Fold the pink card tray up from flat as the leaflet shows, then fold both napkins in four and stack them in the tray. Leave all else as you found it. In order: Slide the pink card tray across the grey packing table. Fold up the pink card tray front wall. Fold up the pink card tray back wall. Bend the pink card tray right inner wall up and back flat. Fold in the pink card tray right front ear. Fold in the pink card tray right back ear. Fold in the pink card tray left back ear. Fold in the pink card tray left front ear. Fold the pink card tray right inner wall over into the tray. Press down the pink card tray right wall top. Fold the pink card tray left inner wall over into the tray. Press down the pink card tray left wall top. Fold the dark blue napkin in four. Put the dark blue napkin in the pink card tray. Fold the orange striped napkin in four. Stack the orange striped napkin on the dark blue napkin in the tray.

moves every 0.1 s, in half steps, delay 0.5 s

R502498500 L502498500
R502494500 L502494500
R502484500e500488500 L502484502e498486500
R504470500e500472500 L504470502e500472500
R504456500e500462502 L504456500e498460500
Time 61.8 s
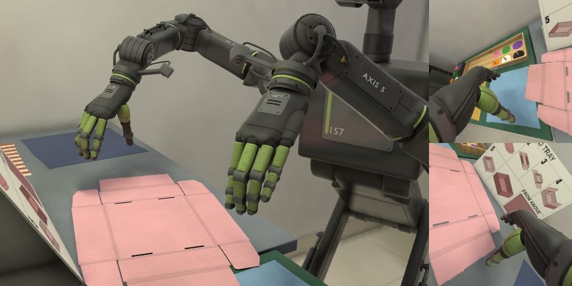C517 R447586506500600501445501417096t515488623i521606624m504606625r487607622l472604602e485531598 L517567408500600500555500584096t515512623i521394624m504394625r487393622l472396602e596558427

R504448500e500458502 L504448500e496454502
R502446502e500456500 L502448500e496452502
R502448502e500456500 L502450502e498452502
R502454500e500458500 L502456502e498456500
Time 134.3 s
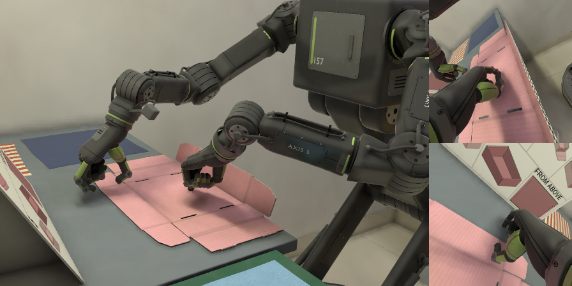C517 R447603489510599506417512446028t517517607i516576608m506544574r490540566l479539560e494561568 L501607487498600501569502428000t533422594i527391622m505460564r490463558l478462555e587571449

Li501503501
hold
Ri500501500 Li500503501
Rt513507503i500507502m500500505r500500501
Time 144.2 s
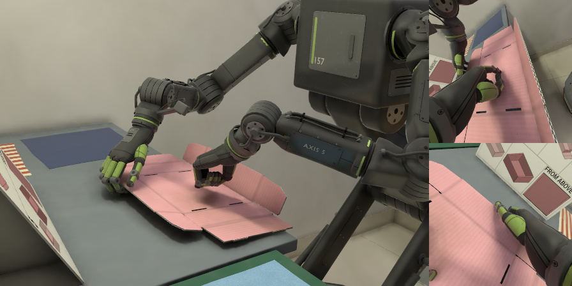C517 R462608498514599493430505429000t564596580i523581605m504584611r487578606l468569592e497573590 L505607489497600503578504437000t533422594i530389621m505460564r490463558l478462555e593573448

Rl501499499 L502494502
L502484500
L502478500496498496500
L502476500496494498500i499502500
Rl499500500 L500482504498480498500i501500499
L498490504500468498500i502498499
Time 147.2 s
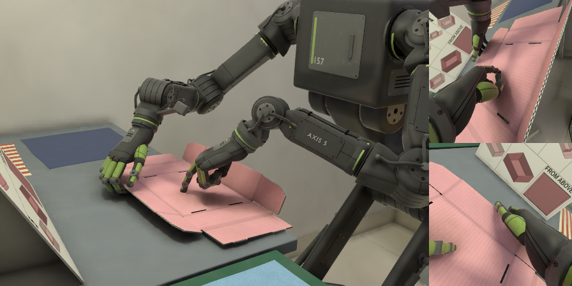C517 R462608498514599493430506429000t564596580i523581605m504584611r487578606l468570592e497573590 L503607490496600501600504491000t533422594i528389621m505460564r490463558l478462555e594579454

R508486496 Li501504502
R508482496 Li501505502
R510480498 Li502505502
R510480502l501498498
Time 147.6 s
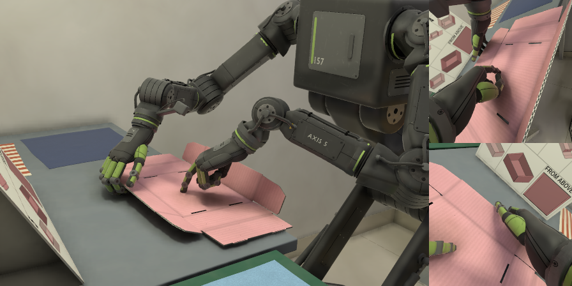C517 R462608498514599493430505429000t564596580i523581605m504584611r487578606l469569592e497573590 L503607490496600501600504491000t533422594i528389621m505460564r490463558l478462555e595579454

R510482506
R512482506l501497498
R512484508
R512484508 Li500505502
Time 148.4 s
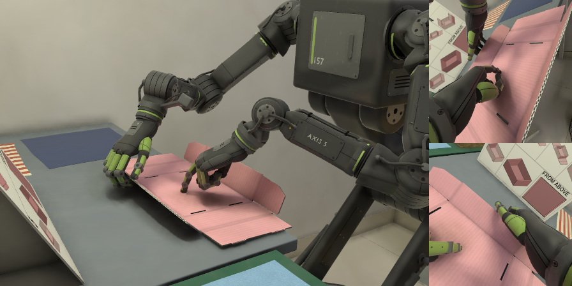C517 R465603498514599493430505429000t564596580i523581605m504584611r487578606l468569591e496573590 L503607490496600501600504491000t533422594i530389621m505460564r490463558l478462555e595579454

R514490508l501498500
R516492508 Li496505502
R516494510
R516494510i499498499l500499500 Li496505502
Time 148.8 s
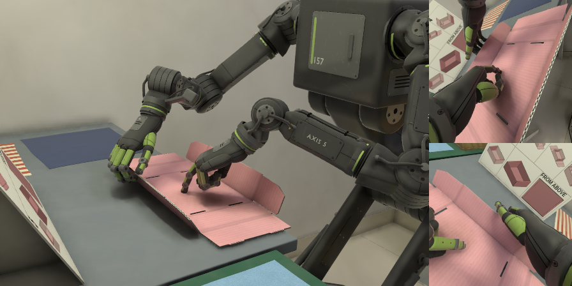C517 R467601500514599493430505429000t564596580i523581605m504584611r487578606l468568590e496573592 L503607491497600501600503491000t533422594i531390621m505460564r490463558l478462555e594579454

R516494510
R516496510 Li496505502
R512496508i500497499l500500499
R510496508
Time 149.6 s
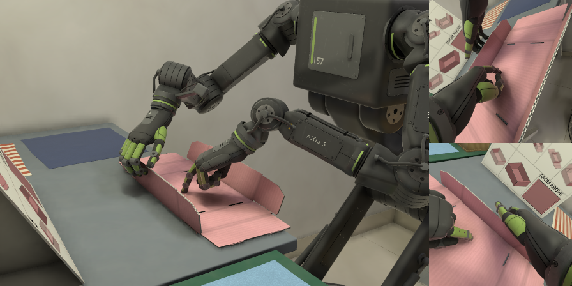C517 R472599503514599493430505429000t564596580i522582605m504584611r487578606l468568591e497574595 L503607491497600501599503490000t533422594i530390621m505460564r490463558l478462555e594579454

hold
R506500504
R508498506500502500500 Li496505502
R512498508502504500500
R514498510i500495499
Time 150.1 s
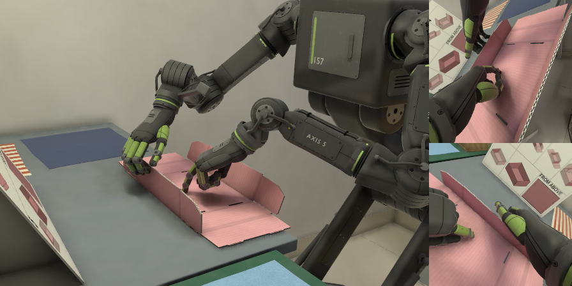C517 R473598504513599493430505429000t564596580i523582605m504584611r487578606l468568591e497574596 L503607491497600501599503490000t533422594i529390621m505460564r490463558l478462555e594579454

R516500510 Li496505501
R516502510500500500500
R516502512i500494498
R516504512
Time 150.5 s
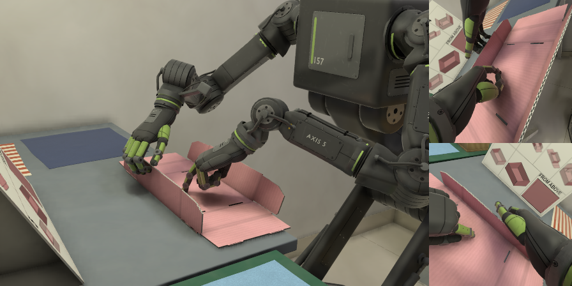C517 R474598504513599493429505430000t564596580i523581605m504584611r487578606l468569591e497574596 L503607491497600501599503490000t533422594i529390622m505460564r490463558l478462555e594579454

R516506510
R516508510
R514508510i500496500
R510508508
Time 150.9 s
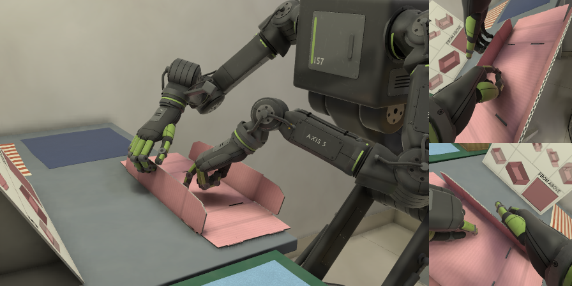C517 R477598506513599493428505431000t564596580i523581605m504584611r487578606l468569591e498575597 L503607491497600501599503490000t533422594i529391621m505460564r490463558l478462555e594579454

Ri500497500
hold
R504504504i500498500
hold
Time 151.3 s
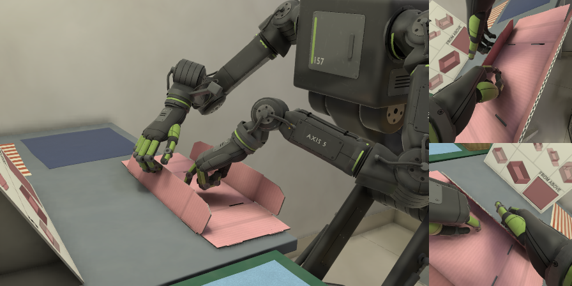C517 R479598508513599493428504431000t564596580i523579604m504584611r487578606l468569591e499576599 L503607491497600501599503490000t533422594i528392621m505460564r490463558l478462555e594579454

Ri500498500
R506506504i500499500
R508510506 Li497504502
R510510506
R508510506 Li497503502
R506508504 Li497502501
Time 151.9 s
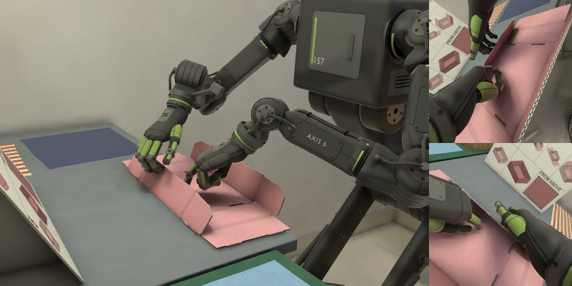C517 R480599508513599493428504431000t564596580i523579605m504584611r487578606l468569591e499577600 L503607491497600501599503490000t533422594i528392621m505460564r490463558l478462555e594579454

Ri500499501
hold
Li498501501
hold
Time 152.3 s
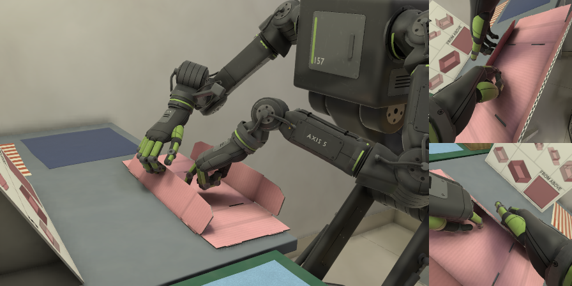C517 R481599508513599493428504431000t564596580i523580604m504584611r487578606l468569591e500577600 L503607491497600501599503490000t533422594i528392622m505460564r490463558l478462555e594579454

Ri500500501 Li498501500
R500502500 Li498503501
R496500498502502500500 Li498502500
R492494494 Li498501500
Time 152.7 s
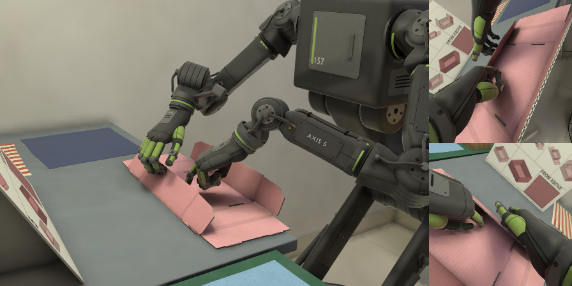C517 R481600509513599493428504431000t564596580i523580605m504584611r487578606l468569591e500577601 L503607491497600501599503490000t533422594i528391622m505460564r490463558l478462555e594579454

R490492492502502500500
R488492492500502498500i500500499
R486494490i500500499
R484496490 Li499501501
R484496490
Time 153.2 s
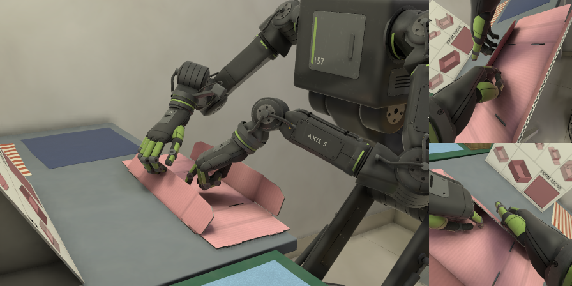C517 R481599508513599493428504431000t564596580i523580605m504584611r487578606l468569591e500577600 L503607491497600501599503490000t533422594i528391622m505460564r490463558l478462555e594579454

R484500490
R484502490
R484502492 Li498501500
R484502492
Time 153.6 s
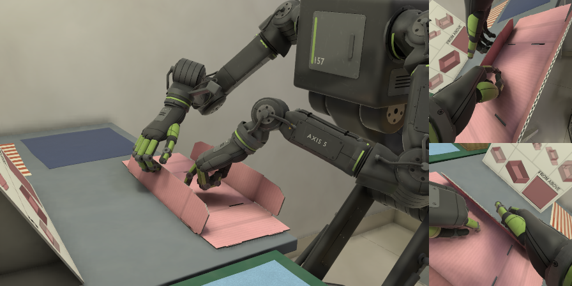C517 R478598507514599493427505432000t564596580i523581605m504584611r487578606l468569591e499576598 L504607491497600501599503490000t533422594i528390621m505460564r490463558l478462555e594579454

R484506490i501499501
R484508490
R484508492
R486508492
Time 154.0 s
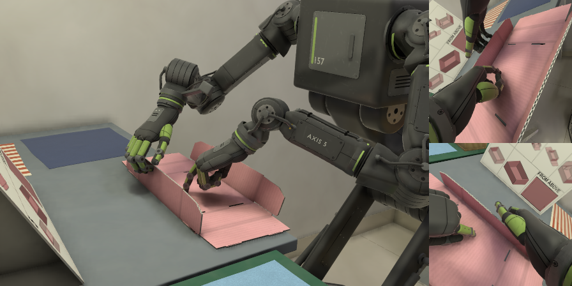C517 R474598504514599493427505432000t564596580i523581604m504584611r487578606l468569591e498575595 L504607491497600501599503490000t533422594i529390622m505460564r490463558l478462555e594579454

R488510492i499500500
R488508492
R486490492
R486470494
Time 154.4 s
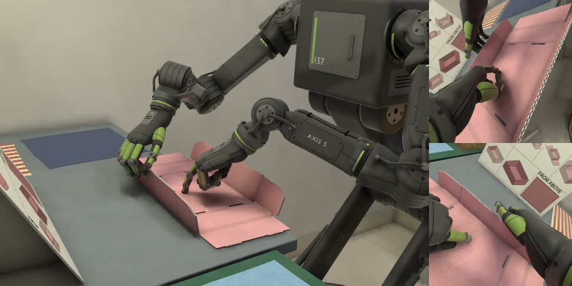C517 R471599502514599493427506432000t564596580i524580605m504584611r487578606l468569591e497574593 L503607491497600501599503490000t533422594i529390621m505460564r490463558l478462555e594579454

R486460498
R486456504e482476499
R487452522
R489450540 L502508498498498494500
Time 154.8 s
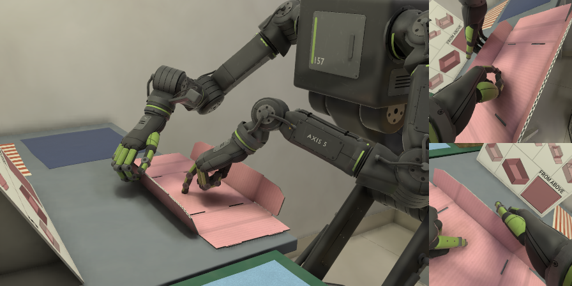C517 R468601501514599493427505432000t564596580i523580605m504584611r487578606l468569591e497574592 L503607491497600501599503490000t533422594i529390621m505460564r490463558l478462555e594579454

R493456550500498502500 L502508498
R496464554498492504500
R500478558494482508500
R504490562492474512500 Li499502501
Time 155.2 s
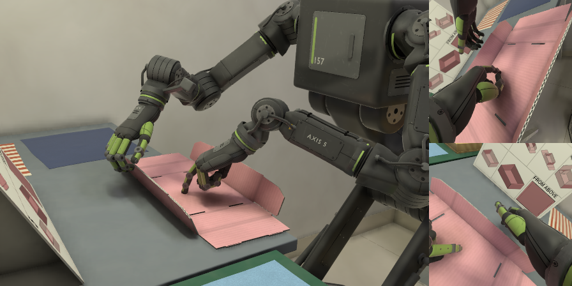C517 R464594500514599493427505432000t564596580i523580605m504584611r487578606l468569591e494570590 L503608491497600501599503490000t533422594i529390621m505460564r490463558l478462555e594579454

R506496566492472514500
R506496566492472514500
R506496564490470514500
R506498564490470514500 Li499502501
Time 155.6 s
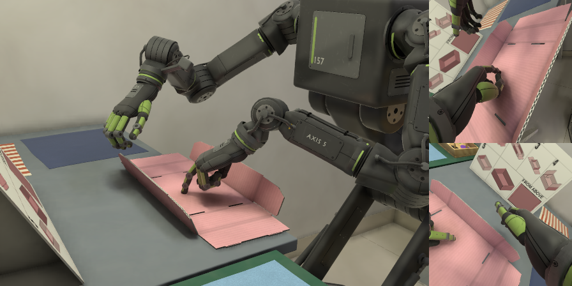C517 R462585510512599493429504430000t564596580i523580605m504584611r487578606l468569591e492567598 L503608491497600501600503491000t533422594i529389621m505460564r490463558l478462555e594579454

R504498564492472514500
R504496562492472512500
R503496550494476510500 Li499503501
R503498536496484508500
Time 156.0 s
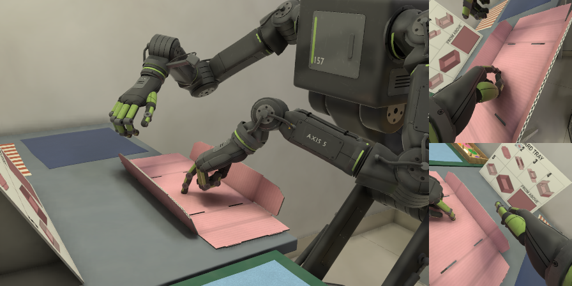C517 R463584524504599489444493417000t564596580i523580605m504584611r487578606l468569591e494567617 L503607491497600501600503491000t533422594i529390621m505460564r490463558l478462555e594579454

R503498518498492504500
hold
Li499503502
R500500498500500500500
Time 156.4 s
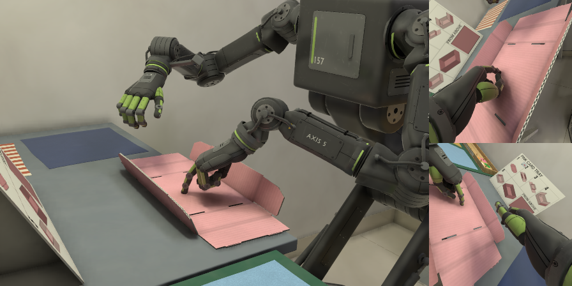C517 R464583537496598482465482408000t564596580i523580605m504584611r487578606l468569591e500562635 L503607491497600501600503491000t533422594i529390621m505460564r490463558l478462555e594579454

hold
hold
Li499503501
hold
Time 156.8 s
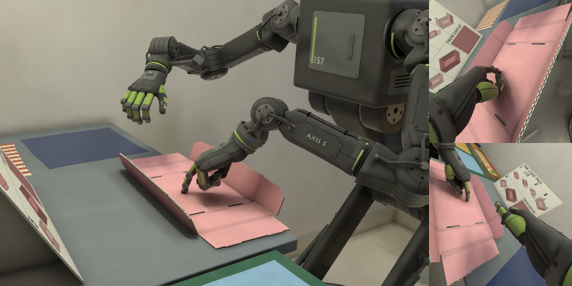C517 R464583542494598480474479406000t564596580i523580605m504584611r487578606l468569591e502559641 L503607491497600501600503491000t533422594i529390621m505460564r490463558l478462555e594579454

R502500498
Li499502500
R502500498 Li500501500
hold
Li500502501
hold
Rt502498502i500501502 Li499502501
Rt511479514i498506511m500491497r500495498l500499500
